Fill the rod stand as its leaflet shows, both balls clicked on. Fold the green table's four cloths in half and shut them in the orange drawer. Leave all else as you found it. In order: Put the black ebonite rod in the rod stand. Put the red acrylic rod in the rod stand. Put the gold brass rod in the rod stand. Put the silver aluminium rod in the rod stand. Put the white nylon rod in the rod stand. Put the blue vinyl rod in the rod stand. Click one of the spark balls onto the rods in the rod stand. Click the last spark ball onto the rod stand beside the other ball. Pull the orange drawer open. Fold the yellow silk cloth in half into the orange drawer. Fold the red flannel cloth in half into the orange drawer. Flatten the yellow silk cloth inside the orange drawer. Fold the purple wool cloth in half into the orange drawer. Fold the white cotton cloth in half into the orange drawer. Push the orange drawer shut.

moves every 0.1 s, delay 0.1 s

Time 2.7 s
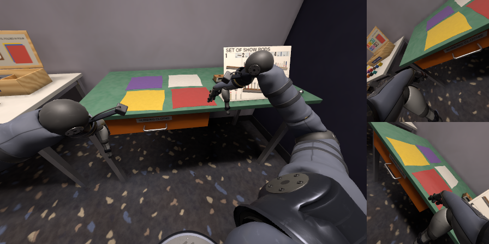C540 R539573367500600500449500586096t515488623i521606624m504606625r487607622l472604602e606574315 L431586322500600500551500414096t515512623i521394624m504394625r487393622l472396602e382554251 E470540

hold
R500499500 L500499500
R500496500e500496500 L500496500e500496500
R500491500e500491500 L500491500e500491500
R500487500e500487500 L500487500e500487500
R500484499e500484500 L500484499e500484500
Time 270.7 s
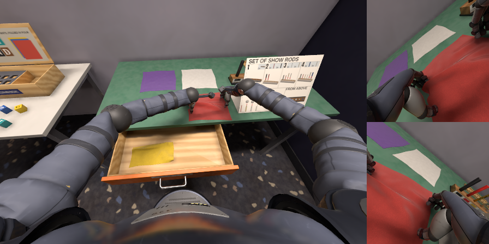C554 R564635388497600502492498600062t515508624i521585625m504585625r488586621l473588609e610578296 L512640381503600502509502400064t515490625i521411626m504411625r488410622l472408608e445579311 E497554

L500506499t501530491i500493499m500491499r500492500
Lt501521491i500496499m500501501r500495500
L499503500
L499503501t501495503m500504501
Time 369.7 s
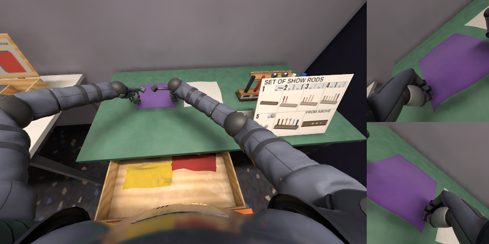C554 R484635390497600502492498600000t515542625i522553626m504551625r487552622l472554610e549589311 L430635385503600503509502400000t514460625i521450625m504449625r488448622l472446610e391556296 E497554

R496489498t501475500i499523500m500524500r501522499l501526499 L499489498t500528499i500472500m500476500r501478499l500475499
R497492499t500482499i499515499m500513499 L499492499i499483498m500487499r501489499l501485499
Ri499510499m500508499r500507499l501509498 Lt500508499i499491498m500493499r500493499l502490498
Ri500506499
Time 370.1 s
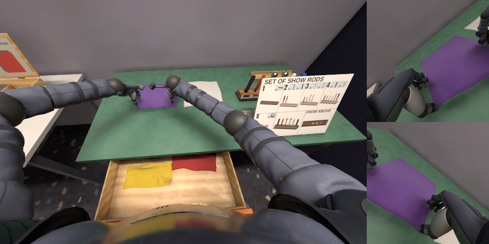C554 R483631389497600503492497600048t515515625i521577626m504578626r488579622l472583610e549588312 L430630385503600504508503400052t514488625i522420627m504421626r488421622l471419611e390553295 E497554

Ll501497499
hold
L500500499 B506500500
B520500500
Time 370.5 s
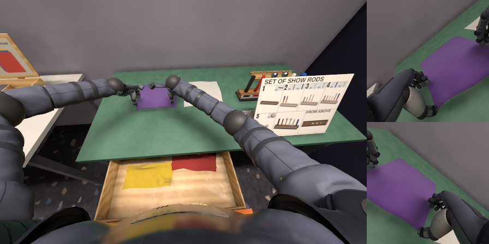C554 R483631389497600503492497600058t515511625i521583625m504584625r487584622l472586609e549588312 L430630385503600503508503400058t515490624i521417626m504417626r488416622l473414609e390553295 E497554

B535500501
B543500501
B542500501
B533500500
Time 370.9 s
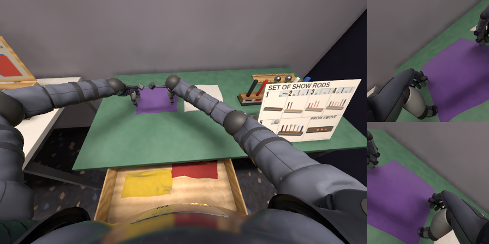C554 R483631389497600503492497600058t515510625i521583625m504584625r487584622l472586609e549588312 L430630385503600503508503400058t515490624i521417626m504417626r488416622l473414609e390553295 E497554

B517500500
hold
hold
hold
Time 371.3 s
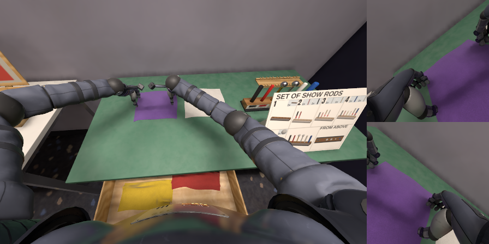C555 R483631388497600502492498600058t515510625i521583625m504584625r487584622l472586609e549588309 L430632383503600502508502400058t515490624i521417626m504417626r487416622l473414609e390552292 E497554

hold
hold
hold
R500499499
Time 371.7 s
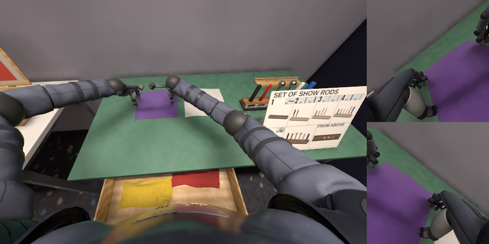C554 R483631389497600503492497600058t515510625i521583625m504584625r487584622l472586609e549588312 L430631384503600503508503400058t515490624i521417626m504417626r487416622l473414609e390553295 E497554

hold
hold
R501505502t500498500i500502500m500502500r500503500l500502500 L500505502t500502500i500498500m500498500r500498500l500498500
R502510504t500496500i500504500m500504500r500504500l500503500 L500510504t500504500i500496500m500496500r500496500l500497500
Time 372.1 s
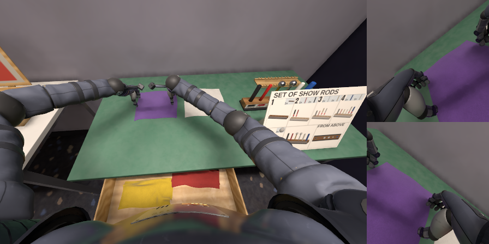C554 R483630390497600503492497600058t515510625i521583625m504584625r487584622l472586609e549588313 L430630385503600503508503400058t515490624i521417626m504417626r487416622l473414609e390553296 E497554

R502513505 L500513504l500497500
R503514505l500501500 L500513504
R502514504 L501514503499499500500
R501514502 L501514502
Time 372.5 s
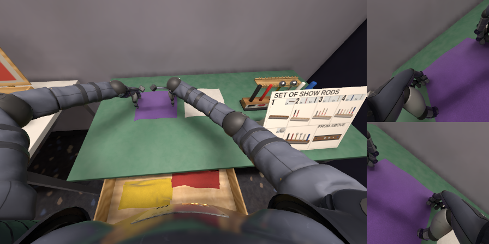C554 R484635391497600502492497600065t515507625i521587625m504587625r487587622l472589609e548589312 L430635386503600503508503400065t515493624i521413626m504413625r487412622l472410609e392556297 E497554

R501512501 L500512501500500500500
R501508500 L500509500
R501505500
Lt501500500
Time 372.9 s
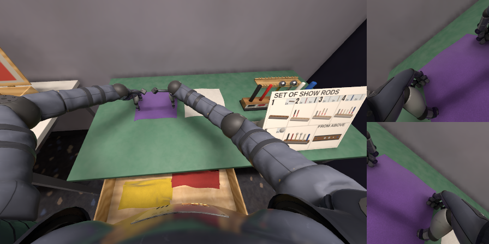C554 R484640392497600503492497600066t515506625i521587625m504587625r487587622l472590609e547590311 L430640387503600503508502400066t514494624i521413626m504413625r487412622l472410609e394558298 E497554

L499504500
R501505500500500500500t500499499
Rt500503500i500496500m500496500r500496500l500495500 Lt501495500i500503500m500504500r500504500l500503500
Rt500511500i500488500m500488500r500488500l500487500 Lt501487500i500511500m500512500r500512500l500511500
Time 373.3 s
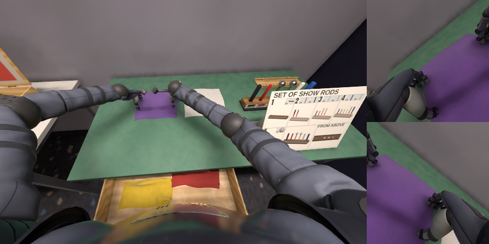C554 R484640392497600502492498600066t515507624i521587625m504588625r487587622l472589609e546590311 L430640387503600503508502400065t515493624i521413626m504413625r487412622l472411609e394558298 E497554

Rt500513500i500488500r500488500l500488500 Li500511500m500512500l500511500
Ri500495500m500493500r500495500l500495500 Lt501498500i500502500m500503500r500505500l500504500
Rt501499500i500496500m500495500r500497500l500498500 Lt501487499i500504499m500502499r500503500l500503500
Rt501510499i500495499m500497499r500495500l500496500 Lt502475496i500509498m500505498r500503500l500503500
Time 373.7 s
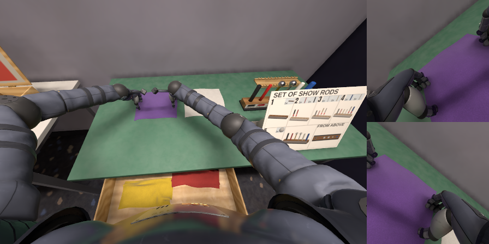C554 R484640392497600502492498600052t514510624i521576625m504577626r487576622l473577609e547590312 L430640387503600503508502400052t515489624i521422626m504422626r487423622l472421610e394558299 E497554

Rt502522497i500489498m500494498r500494500l500495500 Lt502467493i500514497m500508498
Rt502533494i500486497m500492498l500496500 Lt502471493i500512498m500508499r500504500l500504500
R501504502t502531493i500488497m500492498r500496500l500496500 Lt501487497i500508499m500508500r500507500l500507500
Rt502520495i500491498m500492499r500493500l500493500 Lt500502502i500503501r500508500l500508500
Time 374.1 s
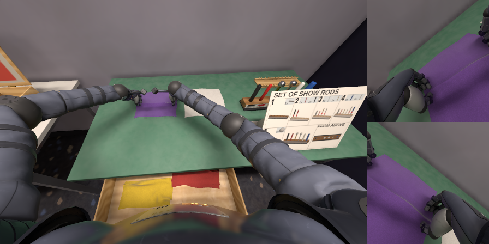C554 R484640392497600502492498600020t516531621i521562623m504570624r487570622l473572609e547590311 L430640387503600503508503400009t517457618i521437623m504429624r487428622l472426609e394559298 E497554

Rt500501501i500496501m500493501r500491500l500492500 Lt499508504i500500501r500507500l500507500
Rt499492504i500500502m500495501l500493500 Lt499509503i500499501m500505500r500506500l500506500
Rt499491504m500495501r500494500l500494500 Lt499507503i500498501
Ri500500501m500495500r500495500l500495500 Lt499506502m500503500r500503500
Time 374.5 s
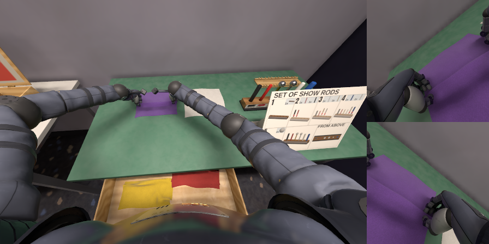C554 R484640392497600503492497600011t516536621i521558623m504565625r487561622l473563609e547590311 L430640387503600503508503400014t516464622i521438624m504432625r487437622l472435609e394559298 E497554

R501503499499500500500t500496501i500500501l500496500 Li500498501l500501500
Rt500497501m500495500r500497499l500497500 Lm500503500r500502500l500501500
Rl500498500 Lt500503501i500505500m500506501r500505500l500505500
Rt500497501r500498500 Lm500507500r500506500l500506500
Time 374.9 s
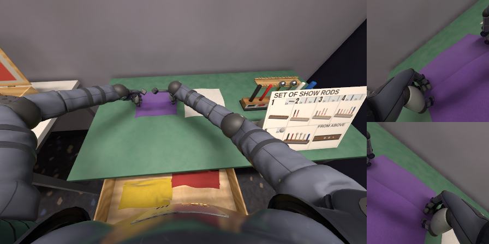C554 R484640392497600503492496600016t516531623i521558625m504564626r487556622l473558609e547590311 L430640387503600503508503400018t515467623i521436625m504433625r488439622l472437609e394559298 E497554

Rr500498500l500498500 Li500506500m500508499
Li500507499m500509498
L500504498i500507498m500509498
Li500507498m500508498
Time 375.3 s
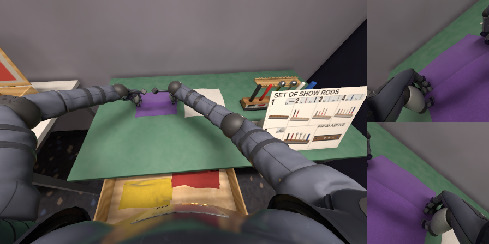C554 R484640392497600503492496600017t516529624i521558625m504564626r487554621l473556609e547590311 L430640387503600503508503400012t515469624i521445625m504439625r488445622l472443609e394558298 E497554

Lm501508498
Lm501506498
Ri500500501
hold
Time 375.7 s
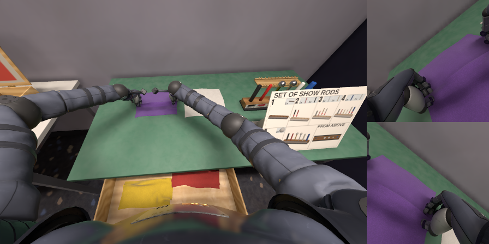C554 R484640392497600503492496600016t516529624i521558625m504564626r487554621l473556609e547590311 L430640387503600503508503400003t515467623i521450623m505449622r488445622l472443609e394559298 E497554

Rm500496499r500499500
Rl500499500
Rm500495500
hold
Ri500492497m500494500r500502500l500502500
Rm500490496
hold
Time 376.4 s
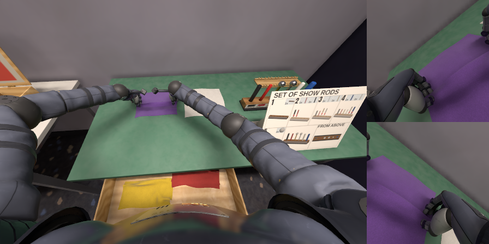C554 R484640393497600503492496600014t516529624i521553624m504562627r487554621l473556609e547590311 L430640387503600503508503400003t515467623i521450623m505450622r488445622l472443609e394559298 E497554

Rm501491496
hold
Rt499498501
Rm500499500
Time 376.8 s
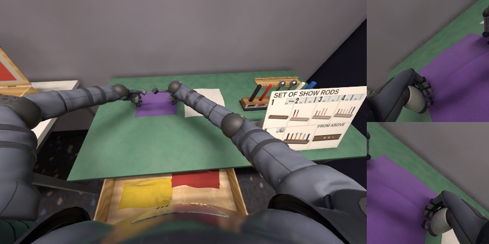C554 R484640392497600502492497600005t515530624i521550623m505551622r487555621l473557609e547590311 L430640387503600503508503400002t515467623i521450623m505450622r488445622l472443609e394559298 E497554

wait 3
R500503500t500505501i500502503m500501504r500495500l500495500 L500502500t500497501i500498502m499499503r500506500l500506500
R500502500 L500501500
Rt500506500i500499501m500499502r500495500l500495500 Lt500497501i500500502m499501503r500506499l501506500
Rt500508500i500495499m500495500r500495500l500496500 Lt500495501i500503501m500504501r500504499l501504500
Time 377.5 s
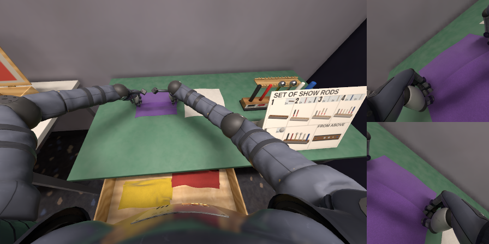C554 R484640392497600502492498600004t515533625i521552626m504551626r487551622l473553609e547590311 L430640387503600503508502400002t515466624i521448625m504449625r487450622l472448610e394558298 E497554

R501503501t500509499i500495499 Lt500494500i500505499m500504500
Rt501509498i500498500m500498499l500498500 Lt500492499i500505498
Rt502518494i499493497m500496497
Rt503526490i499489495m500493496 Lt501483495i499508497m501505498
